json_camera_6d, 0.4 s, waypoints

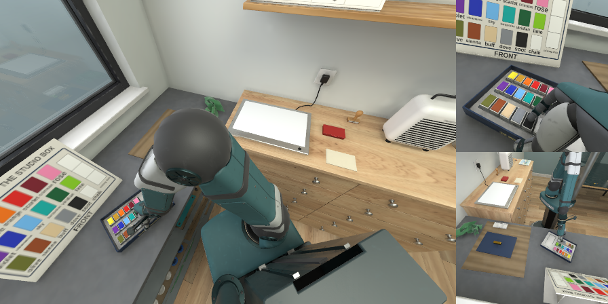R -343 288 617, -20 85 48, -72 -46 52, 21, tips 15 21 125, 15 70 125, 6 43 71. Base. Camera 710, 0 -59 -81
{"arm": {"position": [-0.343, 0.288, 0.617], "rotation": [-0.662, 0.247, -0.708, -0.723, -0.458, 0.517], "gripper": 0.021, "thumb": [0.015, 0.021, 0.125], "index": [0.015, 0.070, 0.125], "middle": [0.006, 0.043, 0.071]}, "base": [0.000, 0.000, 0.000]}

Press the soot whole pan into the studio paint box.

{"arm": {"position": [-0.344, 0.295, 0.629], "rotation": [-0.665, 0.250, -0.704, -0.722, -0.456, 0.520], "gripper": 0.021, "thumb": [0.015, 0.022, 0.125], "index": [0.015, 0.071, 0.125], "middle": [0.006, 0.043, 0.074]}, "base": [0.000, 0.000, 0.000]}
